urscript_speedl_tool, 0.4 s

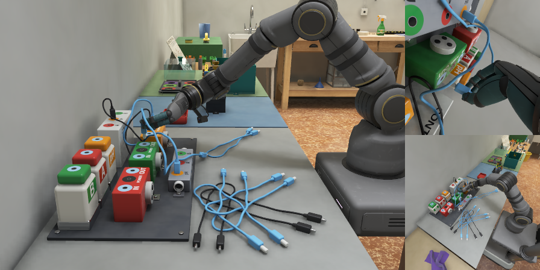R -139 286 905, -94 35 0, -1 -3 -100, 7, tips 12 31 104, 17 51 106, 3 50 105. Base. Camera 415, 0 33 94, 100 0 0

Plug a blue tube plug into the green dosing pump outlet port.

speedl(in_tool([0.030, -0.001, 0.015, -0.01, 0.00, 0.02]), a=5)
rq_move(255)
set_thumb([0.000, 0.000, 0.000])
set_index([0.000, 0.000, 0.000])
set_middle([0.000, 0.000, 0.000])
set_base([0.000, 0.000, 0.000])
